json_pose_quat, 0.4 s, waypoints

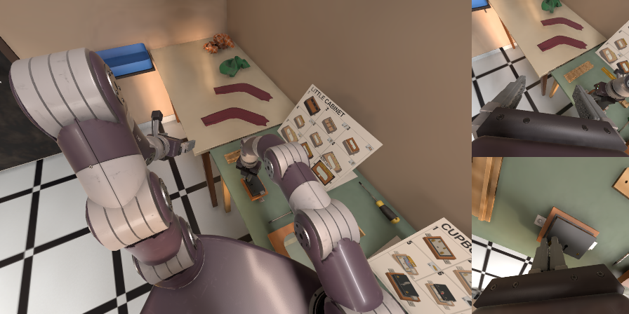R 480 127 57, 0 0 -100, -15 -99 0, 8. L 396 366 311, 75 7 -66, 5 -100 -5, 94. Base. Camera 11 26 861, 56 19 -81, 32 -95 0
{"right": {"position": [0.480, 0.127, 0.057], "rotation": [0.000, 0.997, -0.073, -0.001], "gripper": 0.008}, "left": {"position": [0.396, 0.366, 0.311], "rotation": [0.034, -0.910, -0.011, -0.412], "gripper": 0.094}, "base": [0.000, 0.000, 0.000]}

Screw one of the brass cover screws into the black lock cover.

{"right": {"position": [0.480, 0.126, 0.056], "rotation": [0.004, 0.872, -0.489, 0.001], "gripper": 0.000}, "left": {"rotation": [0.034, -0.910, -0.011, -0.413]}}
